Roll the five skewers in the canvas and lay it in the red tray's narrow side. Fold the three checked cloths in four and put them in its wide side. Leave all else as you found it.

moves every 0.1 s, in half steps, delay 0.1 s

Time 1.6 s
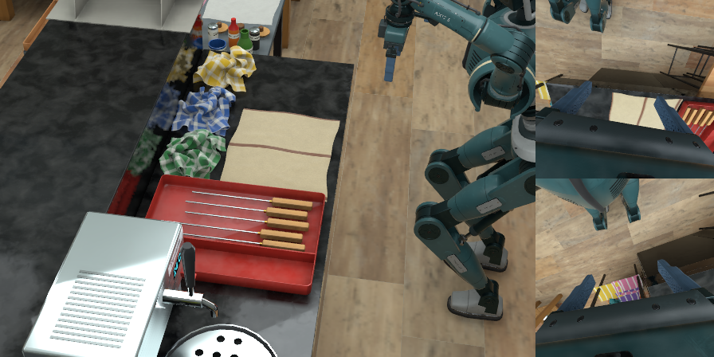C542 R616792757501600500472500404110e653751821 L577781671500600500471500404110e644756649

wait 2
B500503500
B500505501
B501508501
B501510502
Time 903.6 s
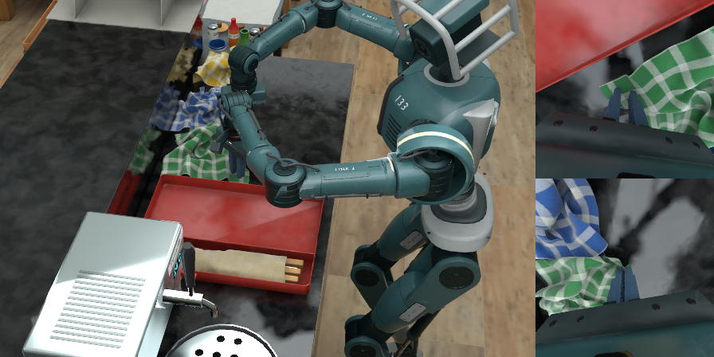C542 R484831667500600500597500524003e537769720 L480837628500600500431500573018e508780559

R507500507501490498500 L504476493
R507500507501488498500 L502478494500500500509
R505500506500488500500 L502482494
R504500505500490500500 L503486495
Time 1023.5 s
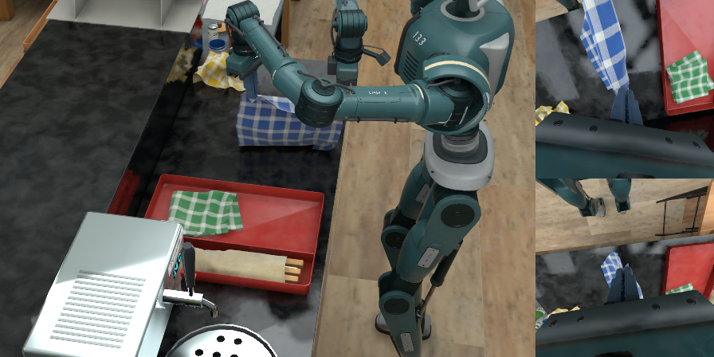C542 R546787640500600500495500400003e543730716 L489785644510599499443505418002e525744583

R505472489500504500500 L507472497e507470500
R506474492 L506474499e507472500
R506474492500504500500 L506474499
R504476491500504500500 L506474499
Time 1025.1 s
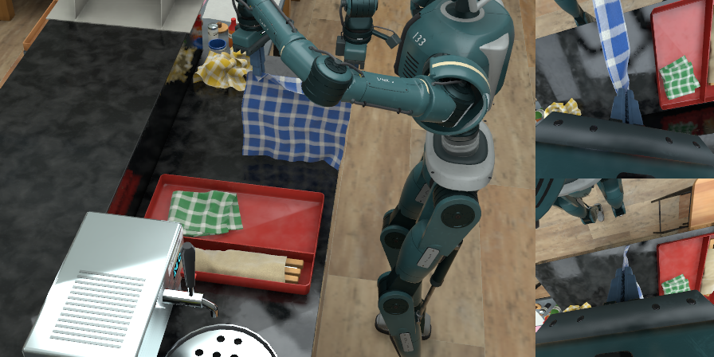C542 R549772635500600500486500401003e547722710 L493769643511599498442505418002e529732584

hold
hold
hold
hold
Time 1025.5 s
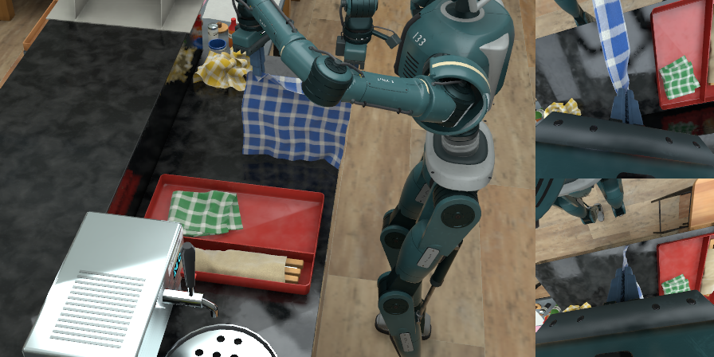C542 R549772635500600500486500401003e547722710 L493769643511599499442505418002e529732584

hold
hold
hold
hold
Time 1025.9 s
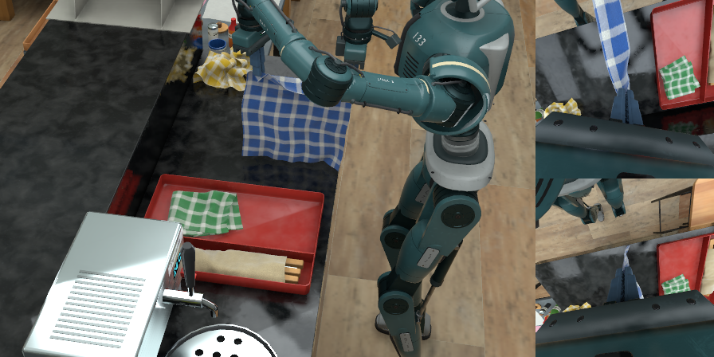C542 R549772635500600500486500401003e547722710 L493769643511599499442505418002e529732584

hold
hold
hold
hold
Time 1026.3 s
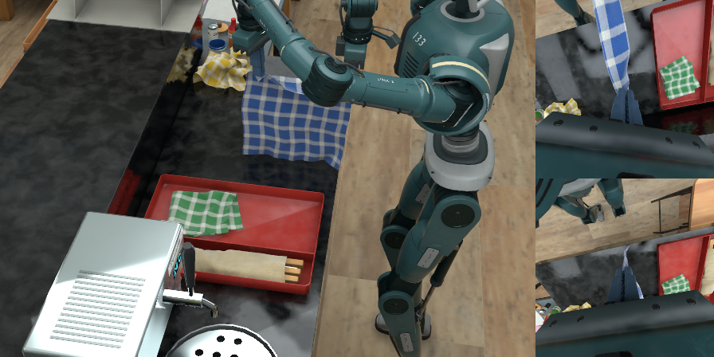C542 R549772635500600500486500401003e547722710 L493769643511599499442505418002e529732584

hold
hold
hold
hold
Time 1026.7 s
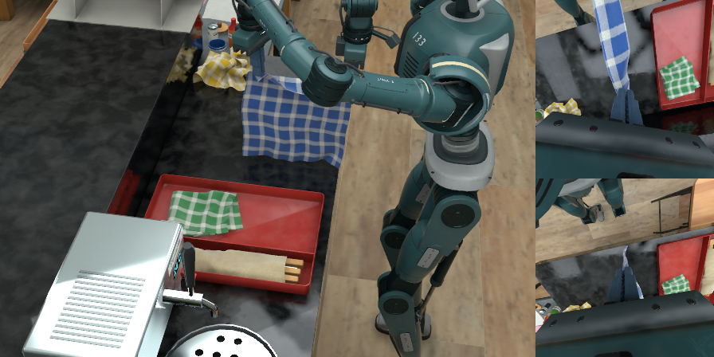C542 R549772635500600500486500401003e547722710 L493769643511599499442505418002e529732584

hold
hold
hold
hold
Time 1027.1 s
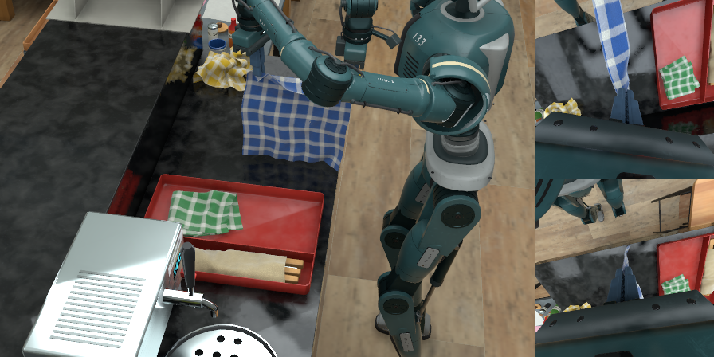C542 R549772635500600500486500401003e547722710 L493769643511599499442505418002e529732584

R501502503 L501502503
R503502507 L503504507
R503504509 L502506511
R504504512 L504506512
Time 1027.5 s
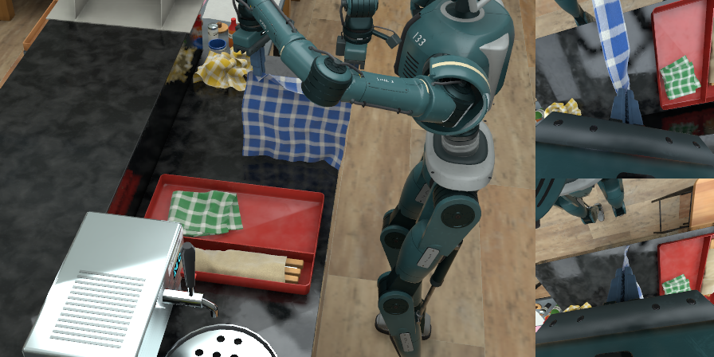C542 R549772636500600500486500401003e547722711 L494770644511599498442505418002e529732584

R504504512 L504508512
R504506515 L504508515
R504506515 L503508517
R503506517 L503510517
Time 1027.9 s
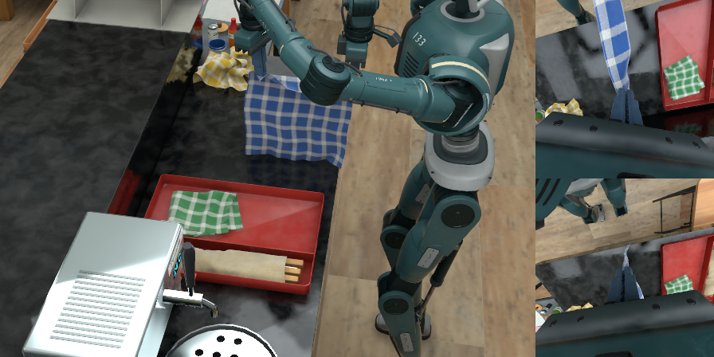C542 R550773639500600500486500401003e547723714 L494771647511599498442505418002e528733586

R503508517 L503510517
R503510517 L503512517
R503512517 L503514517
R502512518 L503514517
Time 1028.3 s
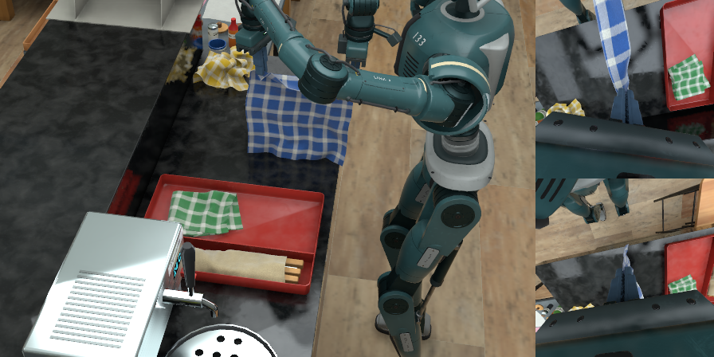C542 R551775642500600500486500401003e546723717 L495773650511599498443505418002e527734588

R504514519 L502516518
R504516519 L503518521
R504518519 L503518521
R504520522 L503520521
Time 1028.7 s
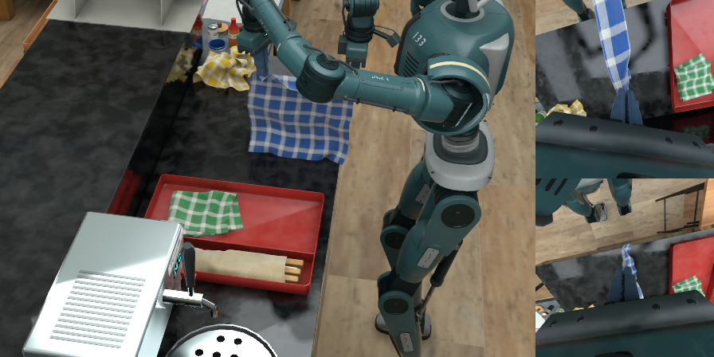C542 R551779647500600500486500401003e546725721 L496778655511599498442505418002e526735591

R503522524 L504522522
R503522524 L504522522
R503522524 L503522524
R504522522 L503522524e498504513
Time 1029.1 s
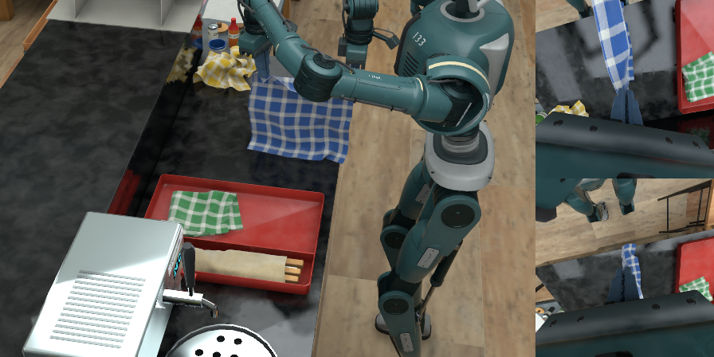C542 R552783652500600500486500401003e545727726 L496782660511599498442505418002e525737594

R505524525 L505524525e498502518
R505526525 L505524525
R503526524 L503526524
R503526524 L503526524
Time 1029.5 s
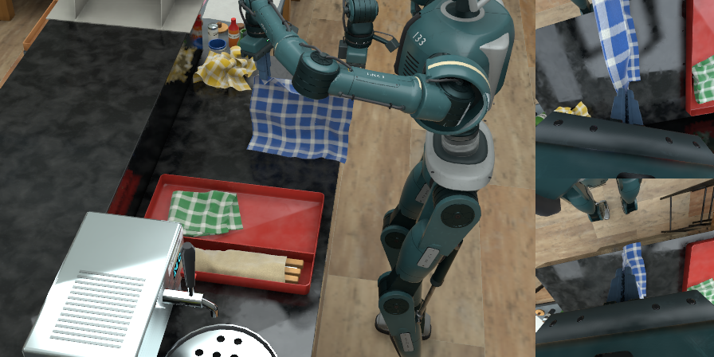C542 R553789657500600500486500401003e545729731 L497788666511599498443505418002e524738599

R505526525 L505524525
R505524525 L505524525
R505524525 L503524524
R502526526e505508525 L505526525502500501500
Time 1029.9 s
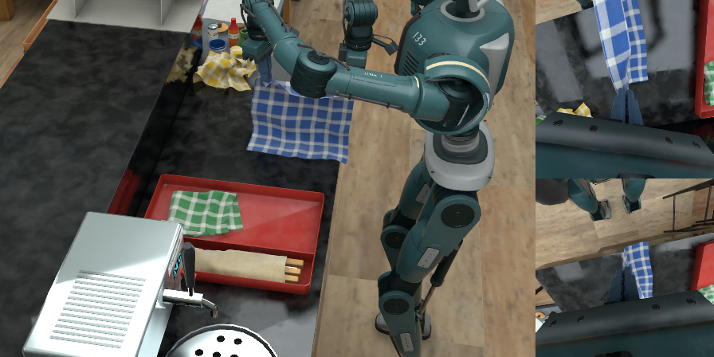C542 R554794663500600500486500401003e545732737 L498793671511599498443505418002e523741603

R503526524e504508522 L505526525
R503524524e504510522 L503524524
R505524525 L503522524
R504524522 L504522522
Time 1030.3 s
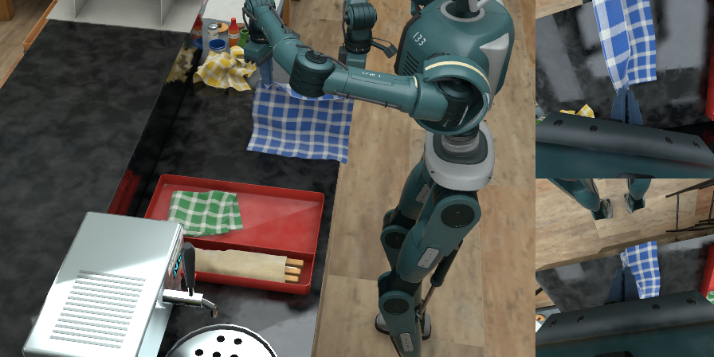C542 R554800668500600500486500401003e545735742 L499799676510599499443505418002e522744608

R504522522 L504522522
R504522522 L503522521
R503520521 L503520521
R504518519 L503518521
